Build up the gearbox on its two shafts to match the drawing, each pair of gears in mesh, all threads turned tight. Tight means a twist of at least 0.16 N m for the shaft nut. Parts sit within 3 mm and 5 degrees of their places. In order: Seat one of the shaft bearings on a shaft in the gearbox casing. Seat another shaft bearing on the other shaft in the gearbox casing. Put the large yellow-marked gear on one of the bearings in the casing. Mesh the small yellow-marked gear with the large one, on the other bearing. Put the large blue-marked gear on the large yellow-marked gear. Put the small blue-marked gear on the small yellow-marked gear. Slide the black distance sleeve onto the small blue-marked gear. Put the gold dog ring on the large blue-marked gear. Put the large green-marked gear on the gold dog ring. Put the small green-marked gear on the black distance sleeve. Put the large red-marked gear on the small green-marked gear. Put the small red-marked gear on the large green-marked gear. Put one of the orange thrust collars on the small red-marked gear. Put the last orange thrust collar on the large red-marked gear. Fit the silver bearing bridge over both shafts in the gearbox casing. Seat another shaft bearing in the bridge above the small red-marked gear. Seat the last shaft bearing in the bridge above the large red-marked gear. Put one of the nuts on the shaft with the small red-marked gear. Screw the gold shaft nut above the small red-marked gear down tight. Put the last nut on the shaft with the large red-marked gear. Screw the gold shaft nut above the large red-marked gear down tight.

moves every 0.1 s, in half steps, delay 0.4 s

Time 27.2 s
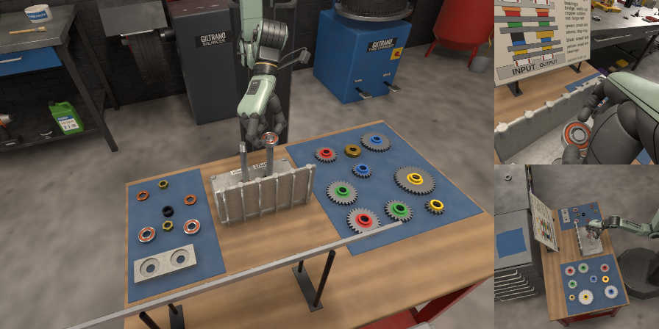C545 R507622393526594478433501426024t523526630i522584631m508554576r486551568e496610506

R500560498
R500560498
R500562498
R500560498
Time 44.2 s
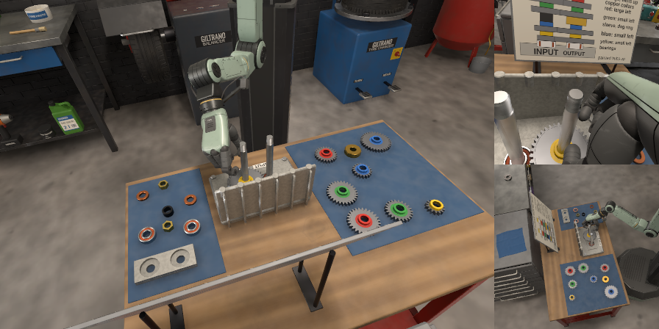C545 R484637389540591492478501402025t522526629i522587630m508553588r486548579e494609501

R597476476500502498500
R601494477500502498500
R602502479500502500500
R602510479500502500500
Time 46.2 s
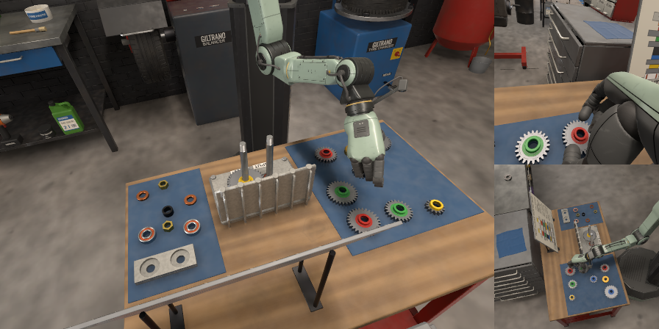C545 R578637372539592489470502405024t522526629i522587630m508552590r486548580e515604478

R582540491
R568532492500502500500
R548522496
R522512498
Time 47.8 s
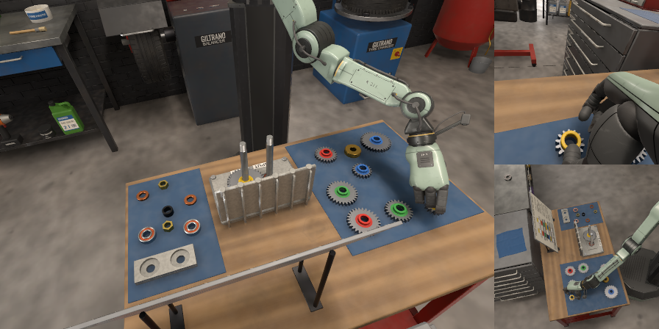C545 R619660367539591488467502406024t522526629i522587630m508552590r486548580e544584460

hold
hold
Rt500501500i500499500
R498500500t500505500i501495500
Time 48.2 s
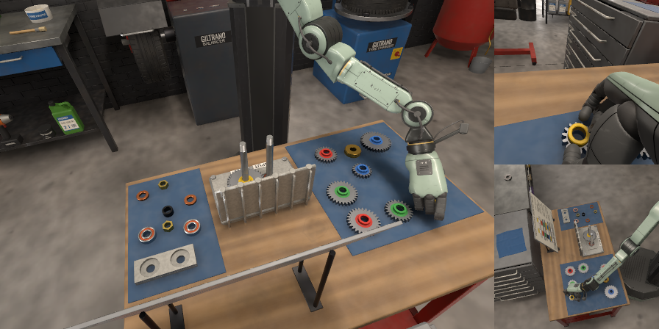C545 R620665367539591488467502406024t522526629i522587630m508552590r486548580e546583459

hold
Rt500504500i501495500
Ri500495500
Rt500498500i500495500
Rt500496500i500495500
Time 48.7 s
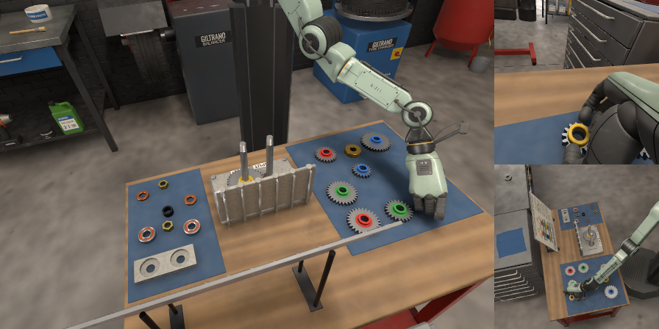C545 R620665366539591488467502406020t522529629i523584630m508552590r486548580e546583459

Rt500503499i500497499m500500499r500500499
Rt501510497i502493496m500500496r500500497
Rt501516495i502488494r500500496
Rt501513495m500500496r500500496
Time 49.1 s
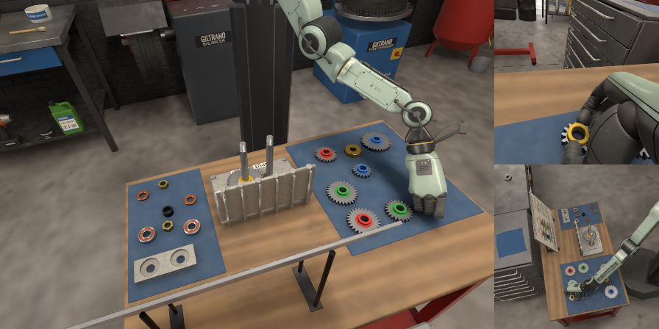C545 R620665366539591488467502406016t522530629i523578631m508552590r486548580e546583459

Rt501514495i502486494m500500496r500500496
Rt501514495i503485493m500500496r500500497
R500496500m500500496r500501497
R498488500m500500496r500501497
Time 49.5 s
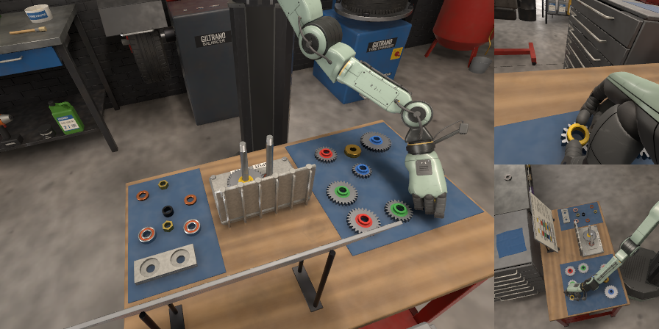C545 R620665366539591488467502406014t522532628i523577630m508552586r486548576e546583459

R494476501
R484468503500504500500m500500497r500501497
R468464511500508500500
R452462516500512500500m500501498r500501498
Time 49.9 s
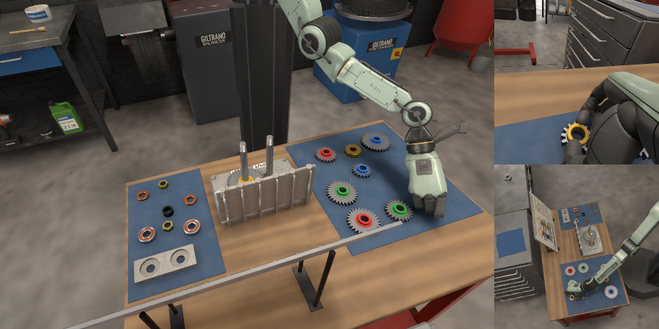C545 R620664367539591488467502406013t522533629i524577631m508552581r486548573e546583459

R441460520500516500500
R431458522500520500500m500501499r500502499
R424458526500522502500
R418458527500522502500
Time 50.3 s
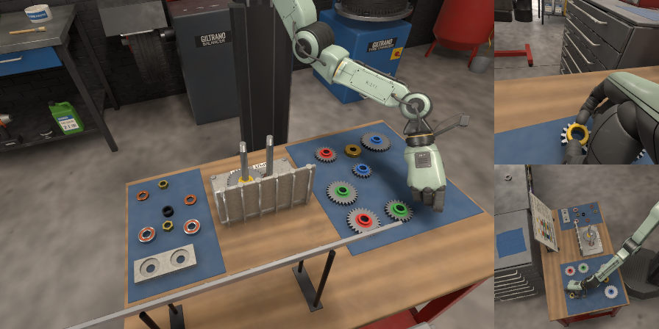C545 R615657368539591486463502407013t522533629i524577631m508552577r486550569e538591466

R414456530500522500500
R412456530500522500500
R412458530500524502500
R414458530502524502500
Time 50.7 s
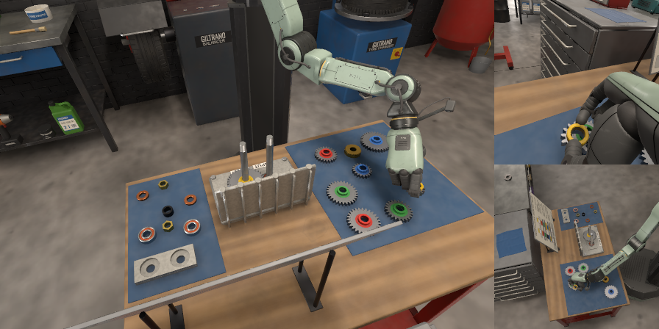C545 R599647373536591480449501414014t522533629i524577631m508554576r486552568e528599475

R414458530502524502500
R412458530500524502500
R412458530500522502500
R410458529500522502500
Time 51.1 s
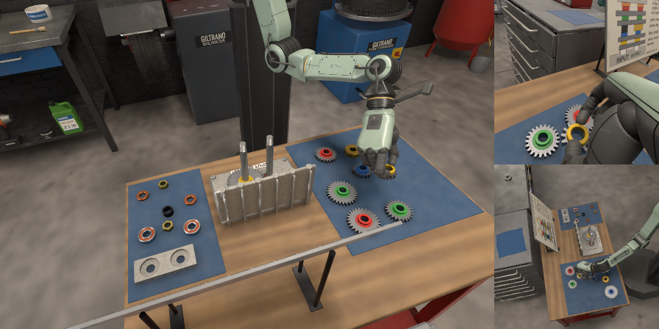C545 R579638380532591474435501424014t522533629i524577631m508554576r486552568e519604483

R410460529500524502500
R410462529500524502500
R410464527502524502500
R407466525502524502500
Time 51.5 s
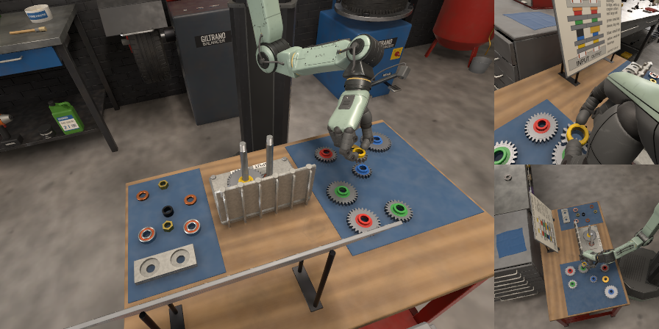C545 R562629386528591470424502435014t522533629i524577631m508554576r486552568e513606488

R405468526500524502500
R405472526500524502500
R405476524500526502500
R406482521500524502500
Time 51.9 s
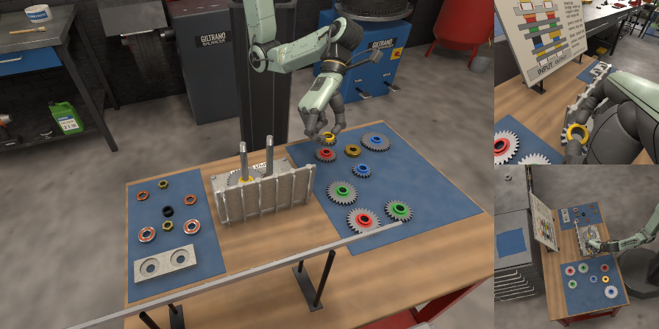C545 R539620393522591465413502451014t522533629i524577631m508554576r486552568e506608494

R412490518500522502500
R431498512500518502500
R455504507500512502500
R478506502
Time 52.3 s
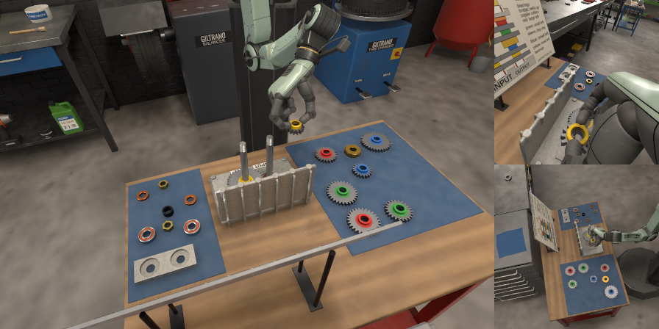C545 R518614399515591462405502467014t522533629i524577631m508554576r486552568e501609498

hold
hold
R502498498
R501500485
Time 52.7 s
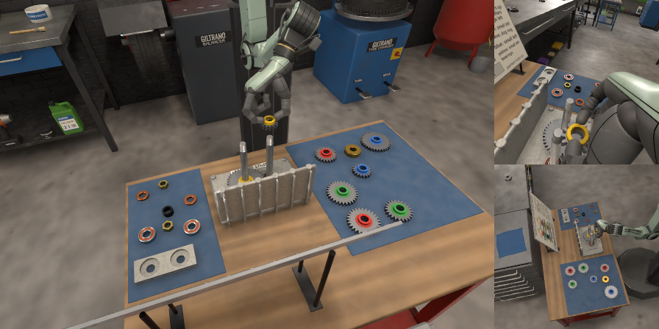C545 R505613401511591461403502477014t522533629i524577631m508554576r486552568e499609500

R503502473
R506504468
R506506470
R504510479
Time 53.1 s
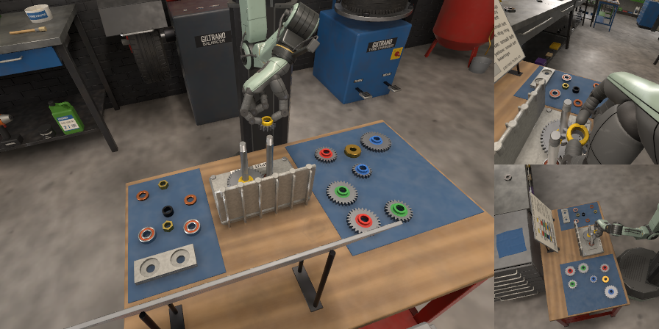C545 R505614401510591461402502478014t522533629i524577631m508554576r486552568e500609499

R502516489
R501518496
R500520498t502514493i502485493
R500518500
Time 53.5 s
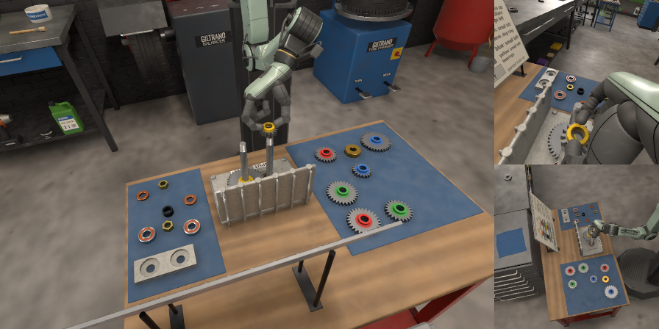C545 R506615394510592461402501478014t522533629i524577631m508554576r486552568e501609495

R500518500
R500518502
R500518502500502500500
R500526500500508500500
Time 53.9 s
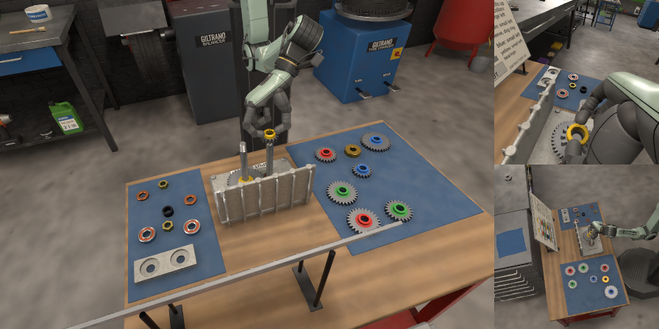C545 R506619393510591461402501478013t523533629i524577631m508554576r486552568e501609496

R500536500500516500500
R500544500500524500500
R500550500500526500500
R500546500500518500500
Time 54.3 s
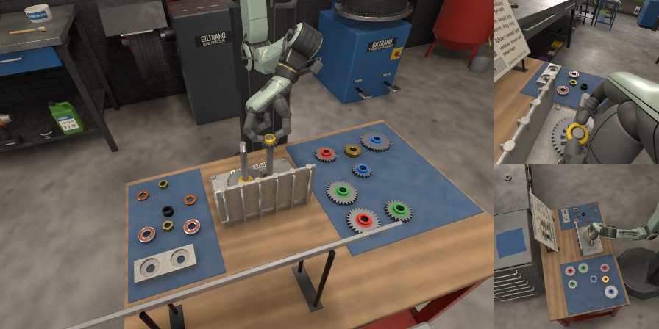C545 R506624393510591461402502479013t524533629i523577631m508554576r486552568e500609498

R500540500500510500500
R498544500
R498554500
R498558500
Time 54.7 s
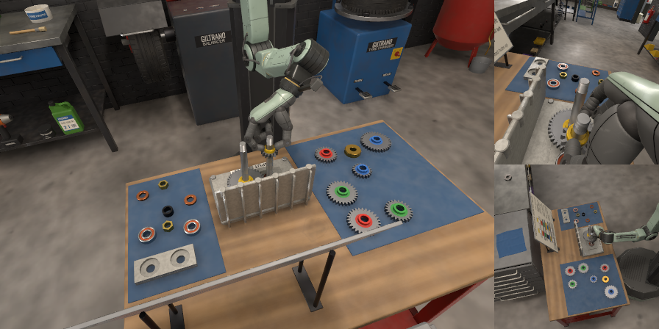C545 R506633393503591459400501495013t524533629i523577631m508554576r486552568e501609496

R500556500
R500542500
R498528500
R498518500t500514493
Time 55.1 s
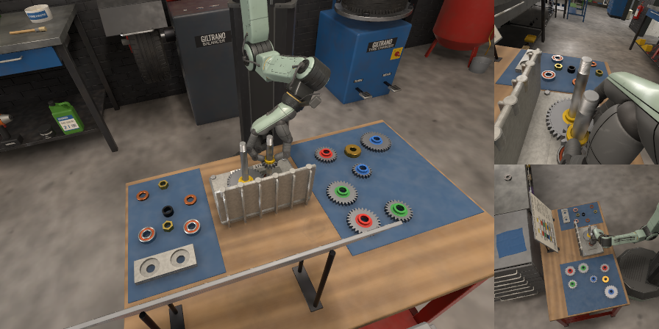C545 R506643393501591459400501499013t524533629i523577631m508554576r486552568e501609497

R500516500
R498514500
R498512500
R498508500
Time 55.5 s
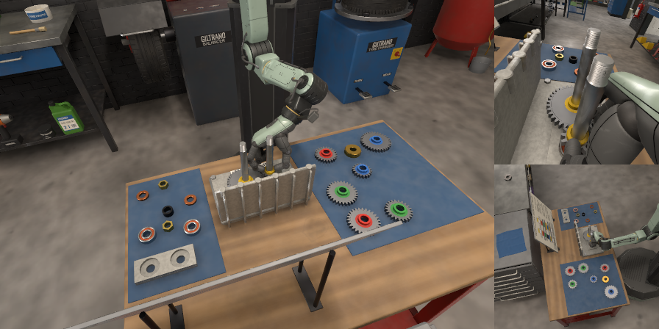C545 R506653393502591459400501499013t524533629i523577631m508554576r486552568e500609499

hold
hold
Rt500507497i502492497
R498502500t499500500i500499500
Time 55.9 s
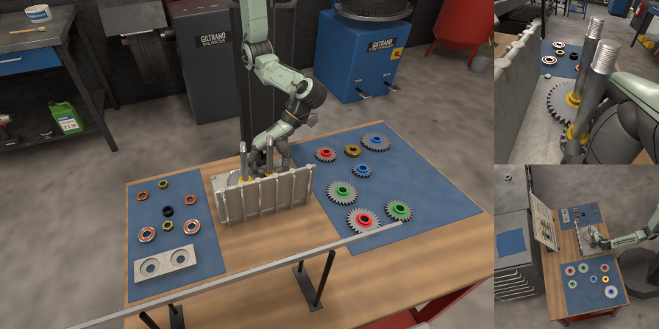C545 R506656393502591459400501499013t523533629i523577631m508554576r486552568e500609499

Rt500499500i500501500
Rt500499500
R500500500t500499500i500501500
R500498500t500499500i500501500
R501492504t500494501i499505500m500500501r500500501
R503486514500498500500t499492500i499508499m500499506r500498505
R517484535500492500500t499495499m500500507r500499506
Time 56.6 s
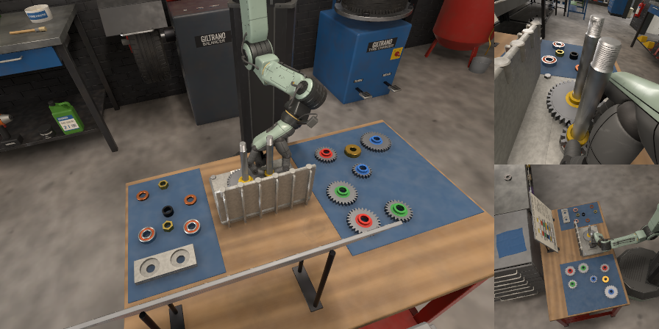C545 R506656393502591459400501499016t523531629i523579631m508554576r486552568e500609499

R535486552500486500500t499500499i500503500m500500507r500499506
R555492560500480500500m500500507r500499506
R574496560500478500500m500499506r500498505
R585500554500478498500r500498504
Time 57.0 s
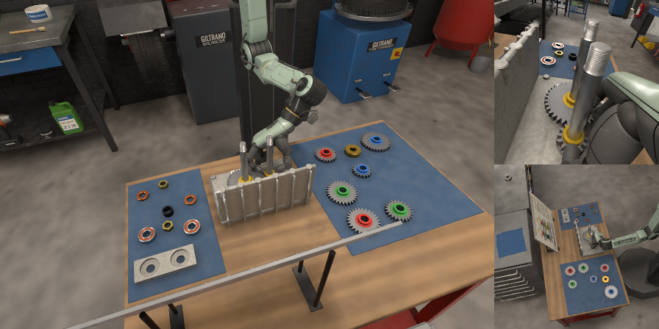C545 R508653397503591460400501496026t523524629i522586630m508553581r486551572e499609502

R591502545502476498500r500499502
R592504540502476500500m500500501
R594504540502476500500
R596502537502476498500
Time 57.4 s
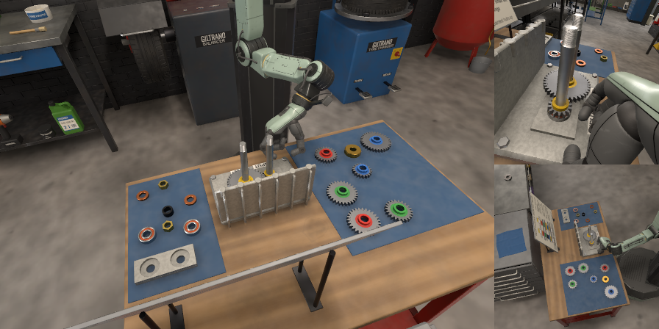C545 R523652410509591460402501481025t522526629i523587631m508552589r486549579e494610510

R597502535502476498500
R597504535502476498500
R598504537502474498500
R598502537502474498500
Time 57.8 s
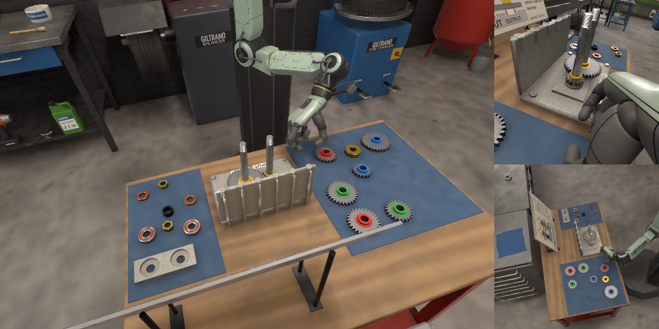C545 R541653418514591462406500466024t522526629i523587631m508552590r486548579e494610509

R598502537502476498500
R596502537502476498500
R596502537502476500500
R595504535502476500500
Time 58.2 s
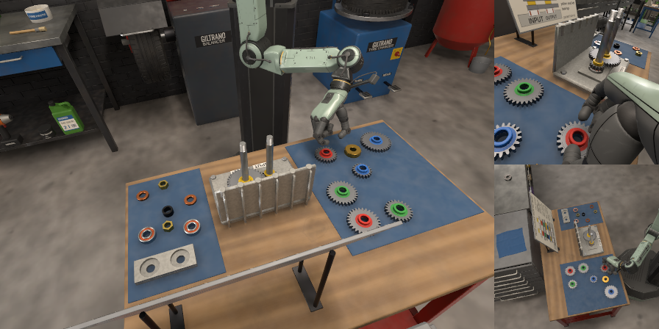C545 R566653427522591465415500447024t522526629i523587631m508552590r486548579e500610505

R589504535502478498500
R569502529502482498500
R547500519502488498500
R524500507502492498500
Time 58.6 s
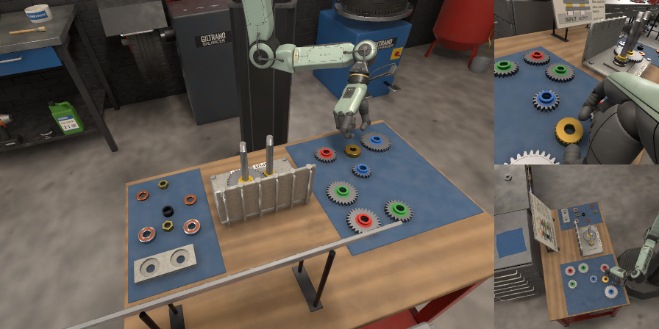C545 R584654435527591469424500435024t522526629i523587631m508552590r486548579e507609503

R507500503
hold
hold
R507514493
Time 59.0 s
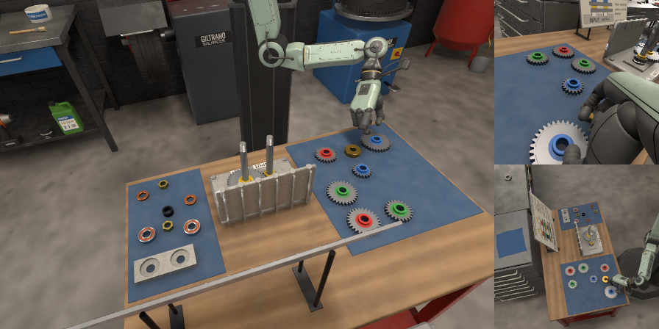C545 R598654440531591473432501427024t522526629i523587631m508552590r486548579e515608502

R514528487
R516534487
R512536489
R505532493
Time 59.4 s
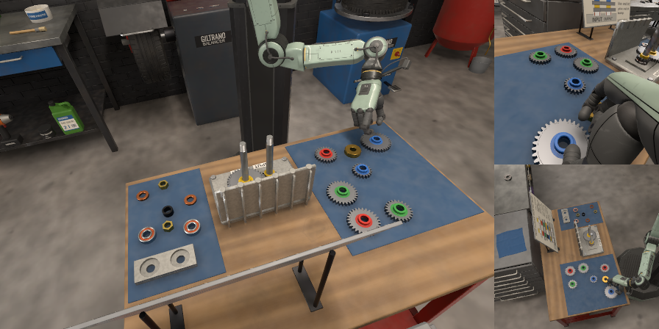C545 R599656440531591474433502426024t522526629i523587631m508552590r486548579e515608502

R502522498
R500510500
hold
hold
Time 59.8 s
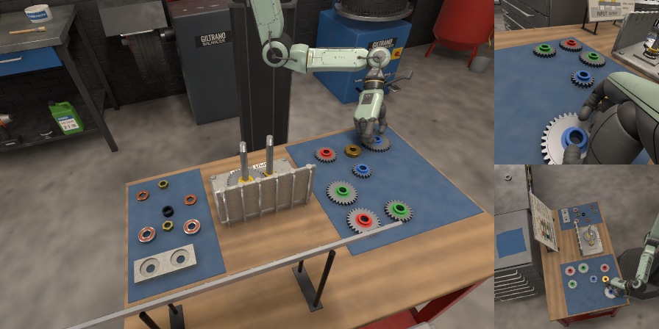C545 R601663437531591474433502426024t522526629i523587631m508552590r486548579e518607501

Rt500504500i500496500
Rt500505500i500495500
Ri500495500
Rt500503500i501495500
Ri501495500
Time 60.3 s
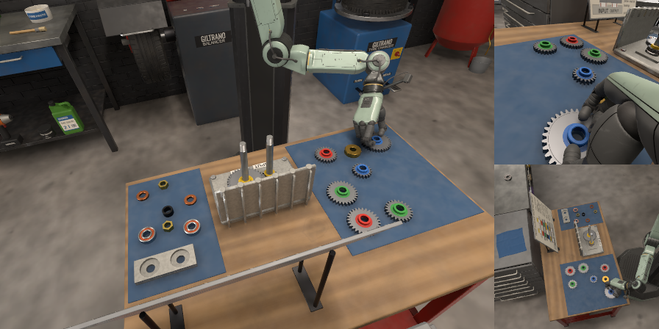C545 R601665437531591474433502426024t522526629i523587631m508552590r486548579e519607501

Rt500497500i501495500
Rt500500499i500498499
Rt501507497i501493496m500500497r500500498
Rt501514495i502487493m500499496r500500496
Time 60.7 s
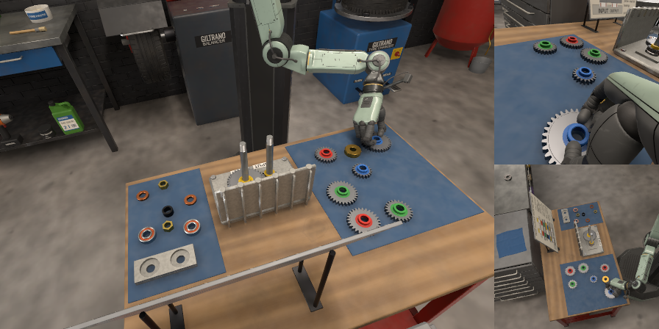C545 R601665437531591474433502426016t522531629i523579631m508552590r486548579e519607501

Rt502515495i503485493
Rt501516494i503483492m500500496r500500496
R500502500t501517494m500500496r500500497
R500502500t501517493i503482491m500500496r500500497
Rt501515493i503483492m500500496r500501497
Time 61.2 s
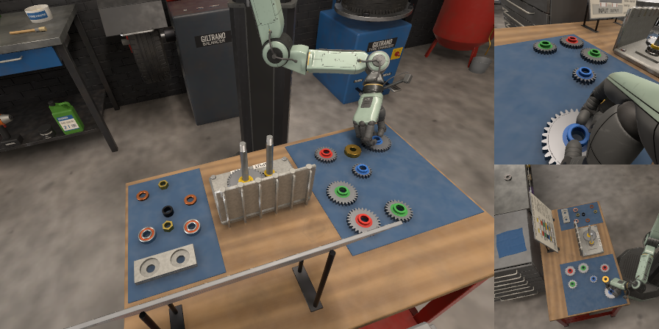C545 R601665437531591474433502426014t523532628i523577630m508552586r486548576e519607501

R500500500t501517493i503482491m500500496r500501497
R500496500m500500496r500501497
R500492500t501516493i503483492m500501497r500501497
R500488500t501513494i503485493
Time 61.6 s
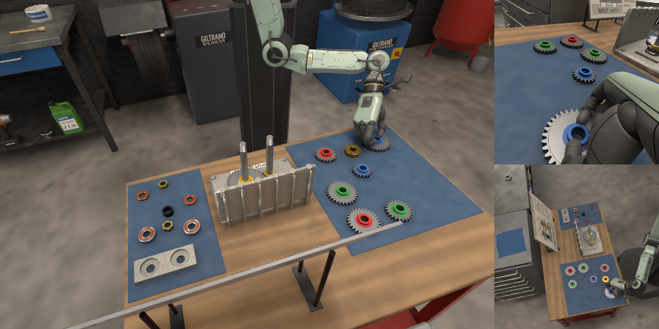C545 R601665437532591474433502426013t523533629i523578631m508552582r487548573e519607501

R500484500t501515493i503484492m500502499r500502498
R500482500t501517492i503482491
R491472498t502518491i504482490m500501499
R476454491500498500500
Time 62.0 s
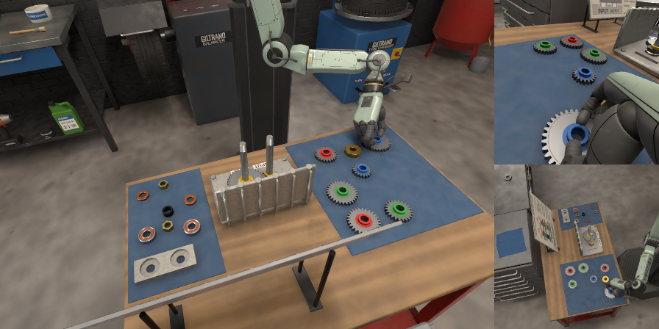C545 R601664437531591474433502426013t522533630i523577631m508552577r486550568e518607501

R455440481500494500500
R436432475500492500500
R422432469500490500500
R419438466498490500500
